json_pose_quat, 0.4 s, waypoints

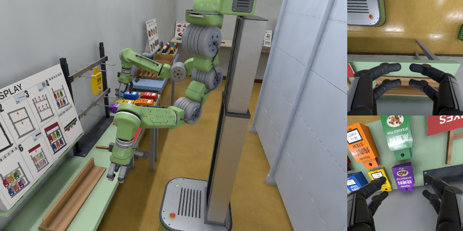R 536 -203 137, 16 -8 -98, 18 98 -5, 80, tips 18 -48 146, 18 48 146, -18 48 147, -18 -48 146. L 322 482 112, 17 0 -99, 0 100 0, 15, tips 18 15 130, 18 -15 131, -18 -15 131, -18 16 131. Base. Camera 75 1075 698, 9 -88 -47, -99 -14 6
{"right": {"position": [0.536, -0.203, 0.137], "rotation": [0.081, 0.090, 0.992, -0.032], "gripper": 0.080, "thumb": [0.018, -0.048, 0.146], "index": [0.018, 0.048, 0.146], "middle": [-0.018, 0.048, 0.147], "ring": [-0.018, -0.048, 0.146]}, "left": {"position": [0.322, 0.482, 0.112], "rotation": [0.086, 0.001, 0.996, 0.000], "gripper": 0.015, "thumb": [0.018, 0.015, 0.130], "index": [0.018, -0.015, 0.131], "middle": [-0.018, -0.015, 0.131], "ring": [-0.018, 0.016, 0.131]}, "base": [0.000, 0.000, 0.000]}

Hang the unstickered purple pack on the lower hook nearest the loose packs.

{"right": {"position": [0.574, -0.219, 0.072], "rotation": [-0.002, 0.017, 1.000, -0.001], "gripper": 0.079, "ring": [-0.018, -0.047, 0.146]}, "left": {"gripper": 0.014}}
